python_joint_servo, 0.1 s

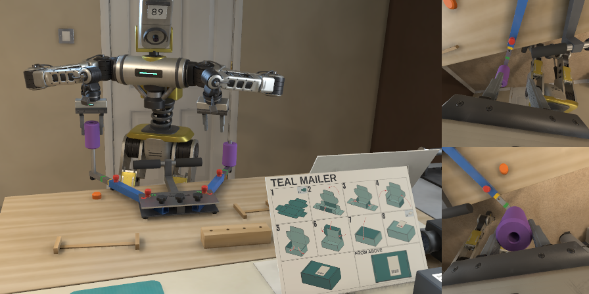R joints 85 38 -79 112 89 -99 49, 394 -122 207, -1 -1 -100, 42 -91 1, 53. L joints 78 77 -70 126 108 -111 52, 267 309 226, -35 0 -94, 0 -100 0, 50. Torso joints 419. Base. Camera 1987 640 670, -94 -17 -28, -18 98 4
right.servo_j([1.478, 0.655, -1.385, 1.956, 1.553, -1.732, 0.855])
right.gripper.move(0.053)
left.servo_j([1.360, 1.347, -1.230, 2.193, 1.893, -1.937, 0.910])
left.gripper.move(0.050)
torso.move(0.419)
base.move(0.000, 0.000, 0.000)

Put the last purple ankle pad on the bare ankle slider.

right.servo_j([1.465, 0.721, -1.368, 2.057, 1.555, -1.714, 0.882])
